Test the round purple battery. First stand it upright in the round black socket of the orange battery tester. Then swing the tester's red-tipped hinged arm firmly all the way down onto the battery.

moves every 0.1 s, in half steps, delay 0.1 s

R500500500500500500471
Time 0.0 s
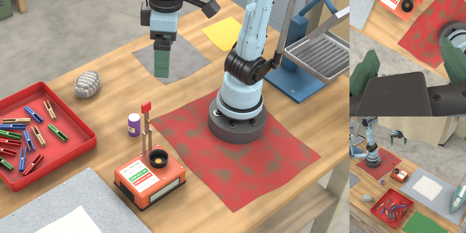C546 R505693477500600500508500600094

R497508506
R492520515501500502500
R483540532500500504500
R472560550500500509500
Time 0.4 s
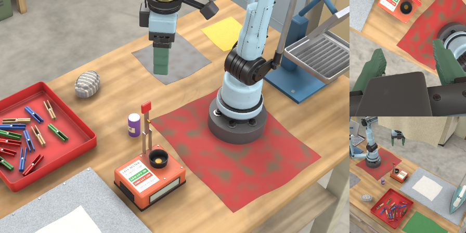C546 R503697480499600500508500600065

R463574564500500509500
R459578569501500511500
R461578568501500511500
R462582567501500511500
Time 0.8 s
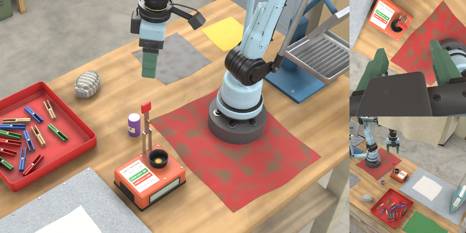C546 R497710491493600500508500600065

R468586564503500510500
R471590558503500510500
R477594552503500510500
R483600545501500511500
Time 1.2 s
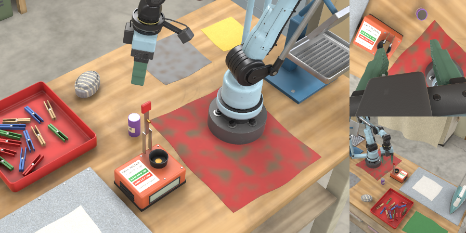C546 R491727503486599501508500600065

R489604540501500511500
R496606531501500511500
R501606524501500511500
R506606517500500509500
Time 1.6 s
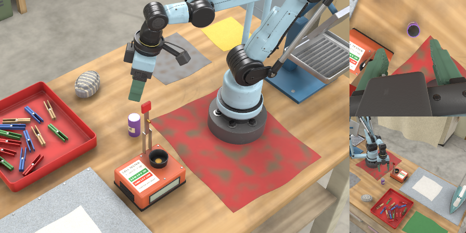C546 R489749511479598501507500600065

R506588511501500506500
R505564506501500506500
R504536503
R503516501
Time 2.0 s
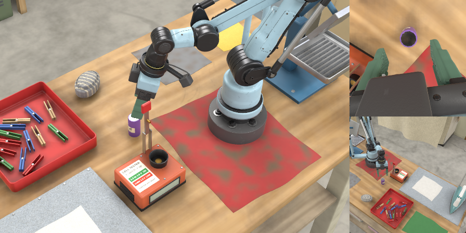C546 R490765513474597502507500600065

hold
hold
R497514499
R493532499
R487550500
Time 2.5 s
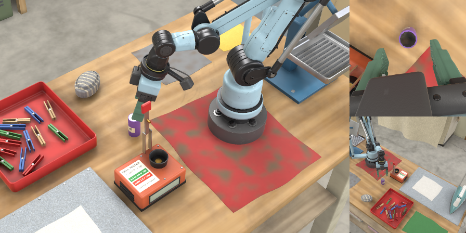C546 R490767513474597502507500600065

R485558501500500500460
R487554500500500500460
R489542501500500500460
R494522501
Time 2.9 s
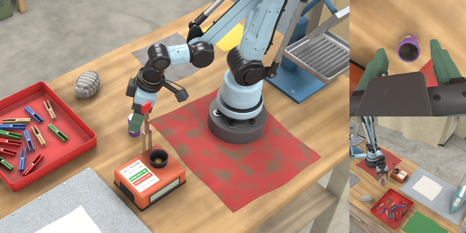C546 R487777513474596502507500600065

R498508501500500500464
hold
hold
hold
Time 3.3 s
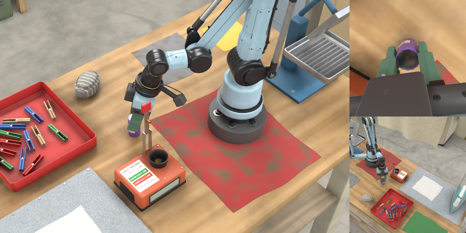C546 R486780513474596502507500600032

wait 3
R504484500500506500500
R512466498500514500500
R531448495500522500500
R547436491500526500500
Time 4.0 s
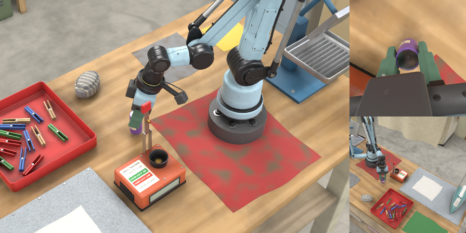C546 R488776513474597503513500599032

R562430484500532500500
R571428472500536500500
R576430456500538500500
R573438440499540498500
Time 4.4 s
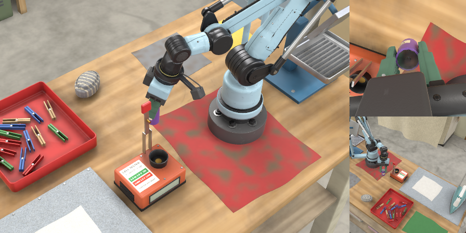C546 R501762508475596509535500594032

R555450420499540498500
R534468401499540498500
R511486391500540500500
R491502392500538500500
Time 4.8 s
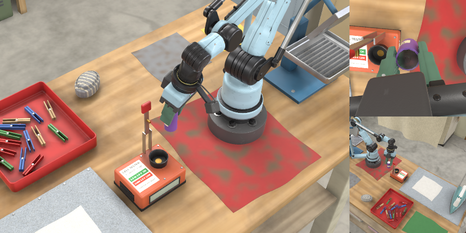C546 R510753492479596516559500581032

R480510405497534499500
R479512425497526499500
R485510454498516501500
R493506479
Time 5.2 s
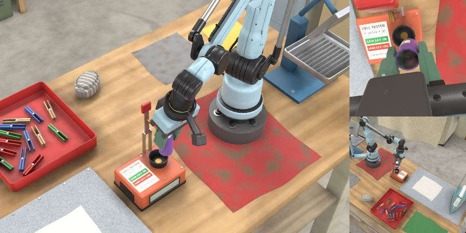C546 R507755475483597520575500566032

R498502492500502500500
hold
hold
R493502508
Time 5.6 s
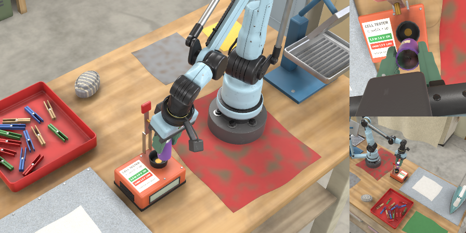C546 R506755474483597520576500565032

R486508516
R481518521
R485528519
R490534512
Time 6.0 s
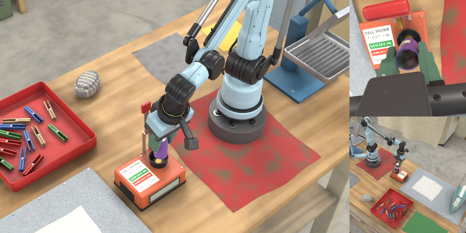C546 R503759477483597520576500565032

R496534505
R500530500
R500524500
R500514500
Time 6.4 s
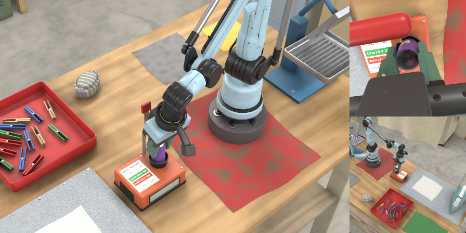C546 R503764478483596520576500565032

hold
hold
R500502500500500500515
hold
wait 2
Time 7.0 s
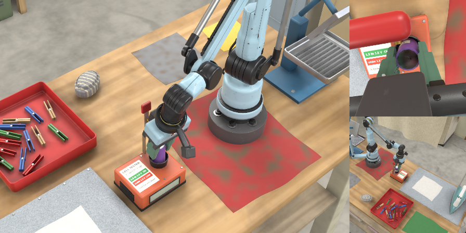C546 R503765478483596520576500565032

R500502500
hold
R500498500
R500482500
R500460500
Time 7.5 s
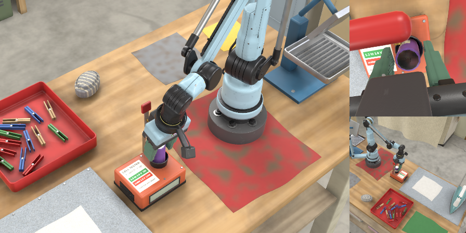C546 R503765478483596520576500565047

R500426500496500497500
R499400503494500497460
R496386505491500491460
R491386509486500487460
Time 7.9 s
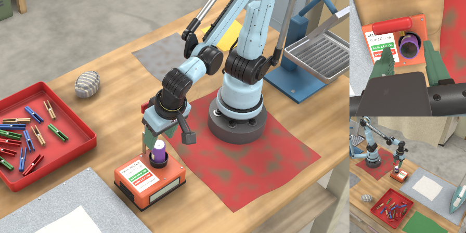C546 R503752478484597518576500565047

R477394525483500484500
R462416544481500485460
R448460561481500485500
R444502565485500488500
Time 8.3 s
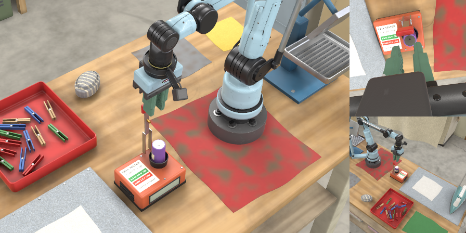C546 R499732482494600507576500565012

R459532546492500493500
R480540522
R496530505
hold
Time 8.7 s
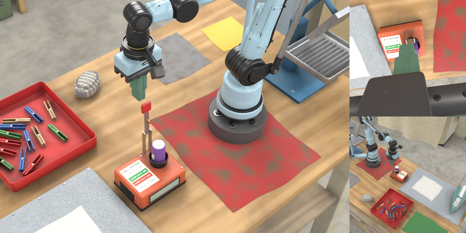C546 R491735492500600500576500565000

R500502500500500500500
hold
hold
hold
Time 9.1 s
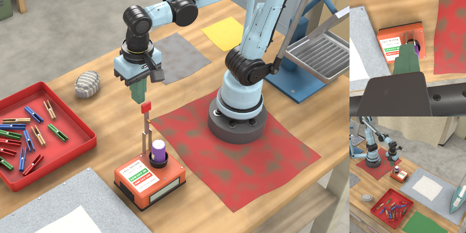C546 R491737492500600500576500565000

hold
R509502491
R519504479
R533508463
R543512448
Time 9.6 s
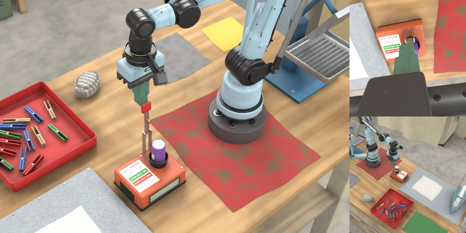C546 R494738488500600500576500565000

R549522443
R548532446
R543544453
R533550460
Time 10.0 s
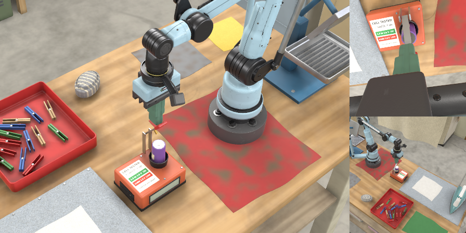C546 R503744477500600500576500565000

R524546472
R514538484
R507528492
R503522496
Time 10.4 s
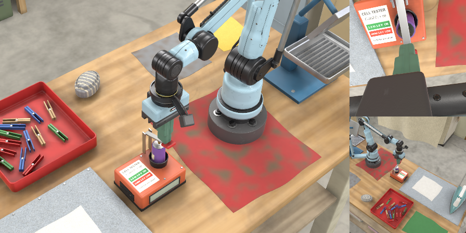C546 R507751473500600500576500565000

R502512499
hold
hold
hold
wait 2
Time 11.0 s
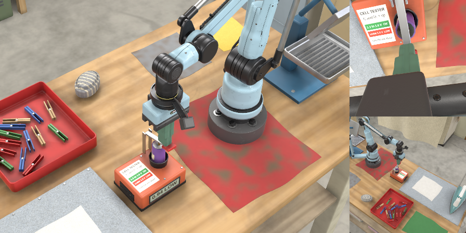C546 R507752473500600500576500565000

hold
R497490504
R491470509
R474446529
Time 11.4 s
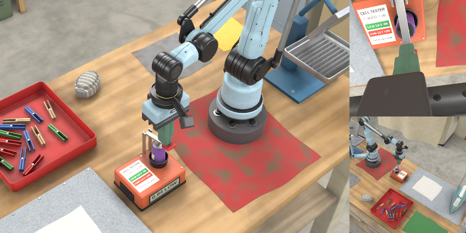C546 R506750474500600500576500565000

R458432549
R442436566
R437444573500500500540
R446430562500500500540
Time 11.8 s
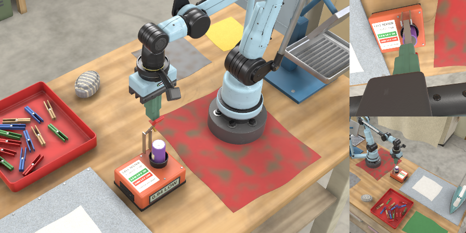C546 R496737485500600499576500565000

R464410543501500502540
R478414527503500501540
R486436516503500501540
R493466508500500500540
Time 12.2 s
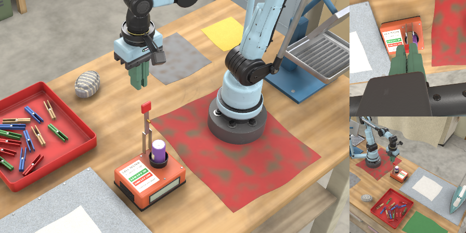C546 R491723491500600500576500565014

R497488504500500500540
R500498500500500500540
R500500500501500502540
R500500500500500500530
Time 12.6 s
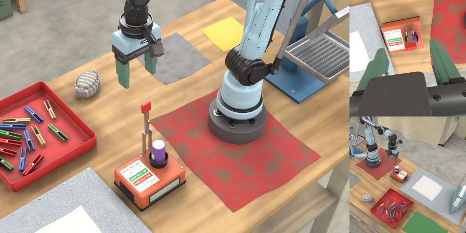C546 R491720492500600500576500565071

R500500500500500500500
hold
hold
hold
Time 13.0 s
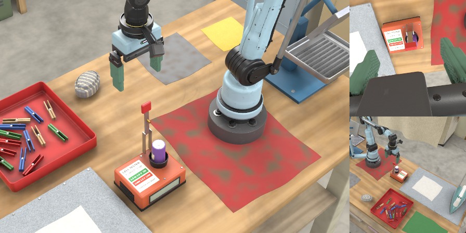C546 R490720492500600500576500565094

hold
hold
hold
hold
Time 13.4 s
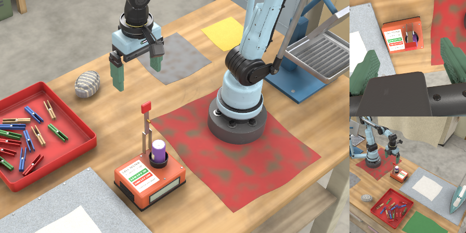C546 R490720492500600500576500565094

hold
hold
hold
hold
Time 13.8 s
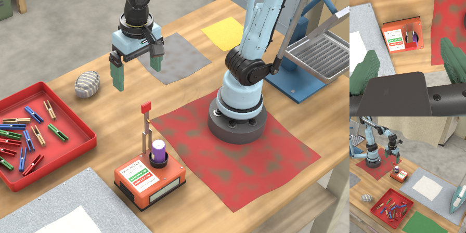C546 R490720492500600500576500565094

done
